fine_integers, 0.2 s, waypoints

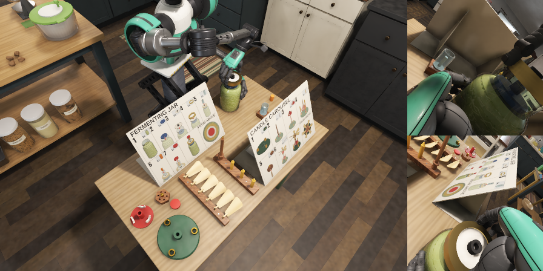R 357 -4 205, -1 -2 -100, -23 -97 2, 84, tips 14 -5 125, 20 95 126, 4 95 126, -13 90 121, -28 91 108. L 359 12 102, 0 -99 -15, -100 0 0, 96, tips 15 13 122, 21 -105 124, 4 -105 125, -13 -104 122, -27 -97 106. Base. Camera 729 -860 1040, -30 48 -82, 85 53 -1
35730,-413,20548,31007,-3612,-174,8447,1415,-451,12477,2047,9510,12566,411,9481,12577,-1254,8997,12135,-2781,9133,10848,35865,1156,10204,13153,-13183,11357,9600,1487,1273,12246,2079,-10522,12397,397,-10491,12500,-1276,-10440,12188,-2728,-9695,10609,0,0,0

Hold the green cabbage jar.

35796,-355,20325,29403,-10774,-319,6965,1809,2880,12635,1998,6838,12533,503,8297,12502,-1252,9031,12135,-2834,9205,10818,35897,1033,10192,13190,-13122,11342,8774,1492,-2034,12548,1998,-8412,12804,410,-8998,12598,-1240,-9692,12325,-2757,-9928,10446,2,3,5
